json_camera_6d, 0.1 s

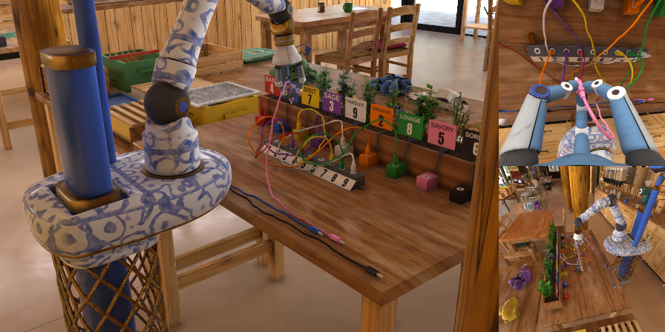R 129 -226 1732, 15 94 29, 13 28 -95, 6, tips 0 -14 145, 8 5 145, -9 5 145. Base. Camera 1505, -4 -92 -38
{"arm": {"position": [0.129, -0.226, 1.732], "rotation": [0.981, -0.178, 0.079, 0.127, 0.276, -0.953], "gripper": 0.006, "thumb": [0.000, -0.014, 0.145], "index": [0.008, 0.005, 0.145], "middle": [-0.009, 0.005, 0.145]}, "base": [0.000, 0.000, 0.000]}

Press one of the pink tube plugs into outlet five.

{"arm": {"position": [0.179, -0.214, 1.724], "rotation": [0.985, -0.172, 0.027, 0.060, 0.191, -0.980], "gripper": 0.038, "thumb": [0.000, 0.016, 0.124], "index": [-0.029, -0.015, 0.106], "middle": [0.029, -0.015, 0.107]}, "base": [0.000, 0.000, 0.000]}
